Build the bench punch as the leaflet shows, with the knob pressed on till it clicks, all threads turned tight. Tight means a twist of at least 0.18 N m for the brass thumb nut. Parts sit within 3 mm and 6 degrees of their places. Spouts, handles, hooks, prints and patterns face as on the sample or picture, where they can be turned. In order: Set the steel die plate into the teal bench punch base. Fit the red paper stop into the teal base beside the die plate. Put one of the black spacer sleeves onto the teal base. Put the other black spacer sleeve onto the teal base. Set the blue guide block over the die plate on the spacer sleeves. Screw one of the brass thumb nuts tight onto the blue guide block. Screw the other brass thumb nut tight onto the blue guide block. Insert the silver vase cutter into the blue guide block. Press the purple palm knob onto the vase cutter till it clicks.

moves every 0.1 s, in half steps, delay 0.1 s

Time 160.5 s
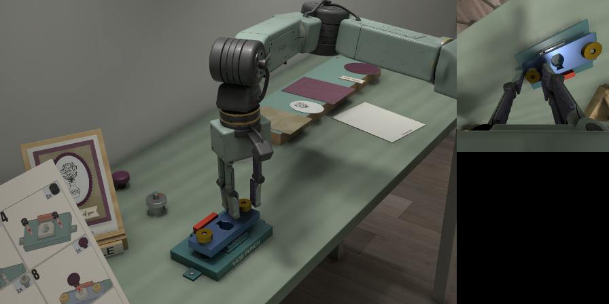C530 R500650475501600500421500438034e542602554

R500498500500392500500
R500498500500392500500
R500502500500392500500
R500500500500400500500
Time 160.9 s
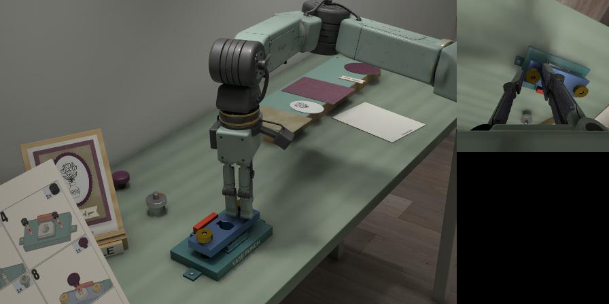C530 R500649475500600500488500401034e542603554

R500500500500418500500e500496500
R500500500500442500500e502482499
R500500500500472500500
hold
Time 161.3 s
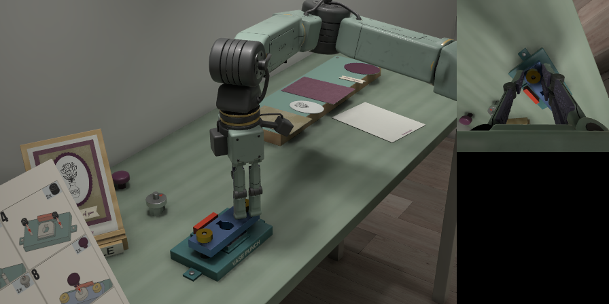C530 R500649475500600500529500404034e542602554

R500500500500500500500
R500500500500500500480
hold
hold
hold
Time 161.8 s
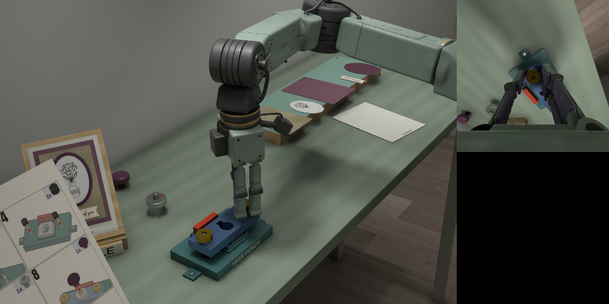C530 R500649475500600500530500405026e542601554

hold
hold
hold
hold
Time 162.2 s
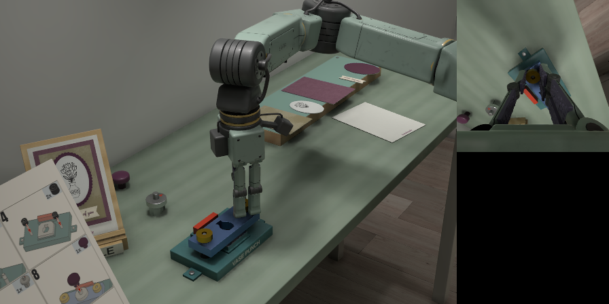C530 R500649475500600500530500405024e542601554

R501500502500514500500
R501500502500540500500
R501500502500568500500
R500500500500590500500
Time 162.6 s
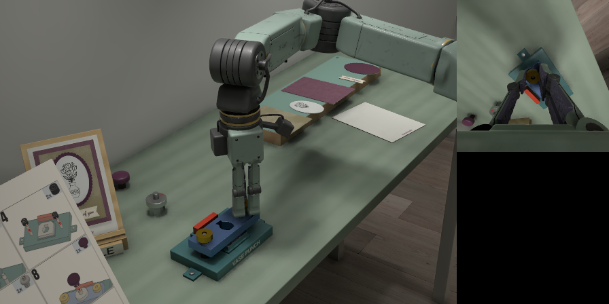C530 R500649475500600500518500402024e542601554

R500500500500604500500
R500500500500610500500
R500500503500608500500
R500500503500608500500
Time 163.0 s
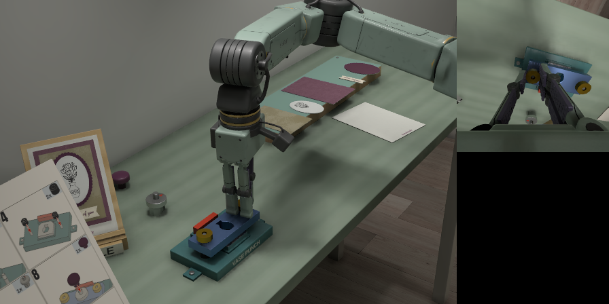C530 R500650475500600500442500418024e543596554

R500500500500608500500e503486500
R500500500500610500500
R500500500500608500500
R498500501500610500500
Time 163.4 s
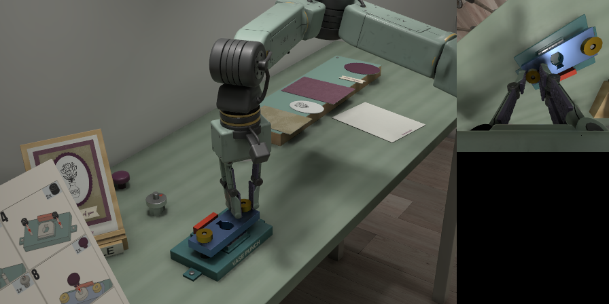C530 R500650475500600500404500472024e543593554

R498500501502612499500
R498500501502608499500
R498500501500608500500
R498500501500610500500
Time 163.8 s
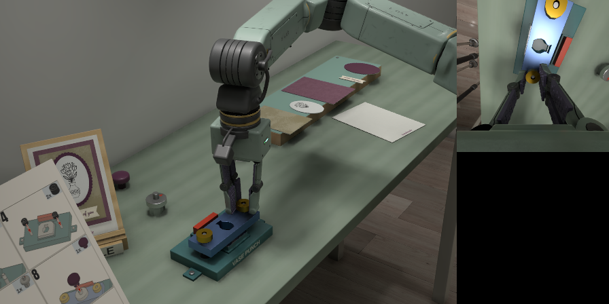C530 R500650475500600500417500556024e545586553

R498500501500608500500
R498500501500608500500
R500500503502608499500e505476494
R500500503502608499500e499502498
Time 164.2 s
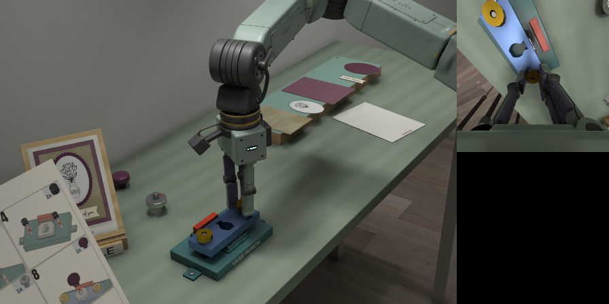C530 R500650475500600500480500598024e546581552

R500500503501608502500e498506501
R498500501501610502500
R500500503502600499500e497504500
R500500503502582499500
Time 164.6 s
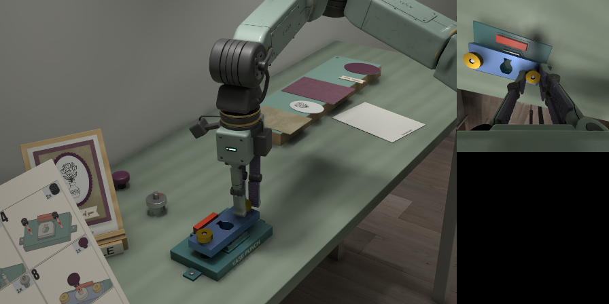C530 R500650475500600500554500584024e546581552

R500500503502558499500e498504501
R501500502501528502500
hold
hold
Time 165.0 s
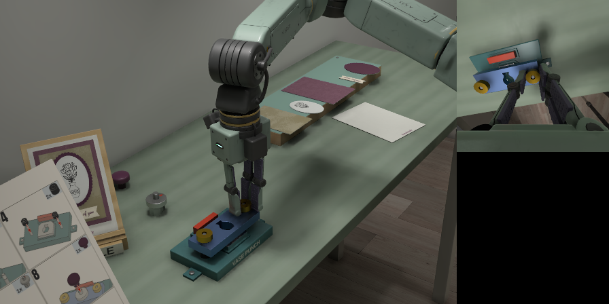C530 R500650475500600500579500561024e546581552

R500500503502522499500
R500500503502548499500
R501500502502574499500e498506501
R501500502500588500500e498510501
